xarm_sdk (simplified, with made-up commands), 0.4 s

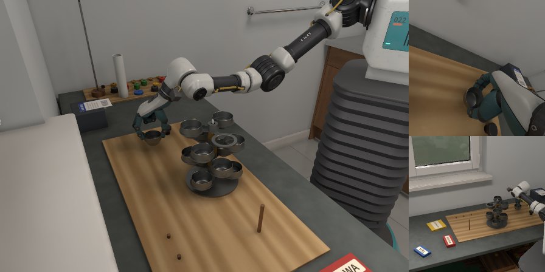R 581 -578 847, 0 0 -100, 61 -80 0, 47, tips 15 15 124, 24 78 125, 6 77 125, -10 40 60, -21 40 54. Base. Camera 1136 -1 1320, -71 -48 -52, -56 83 0
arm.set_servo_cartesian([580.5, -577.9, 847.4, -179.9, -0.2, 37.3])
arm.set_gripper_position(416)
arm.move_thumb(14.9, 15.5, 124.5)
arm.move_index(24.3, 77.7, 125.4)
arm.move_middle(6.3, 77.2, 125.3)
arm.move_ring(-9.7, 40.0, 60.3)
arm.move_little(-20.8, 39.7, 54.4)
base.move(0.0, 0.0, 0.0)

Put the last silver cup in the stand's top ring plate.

arm.set_servo_cartesian([619.1, -534.6, 925.1, -178.4, -0.9, 37.3])
arm.set_gripper_position(293)
arm.move_thumb(15.0, 20.6, 123.5)
arm.move_index(23.2, 74.8, 124.4)
arm.move_middle(6.3, 74.2, 124.4)
arm.move_ring(-9.8, 41.1, 57.9)
arm.move_little(-21.0, 40.5, 51.8)
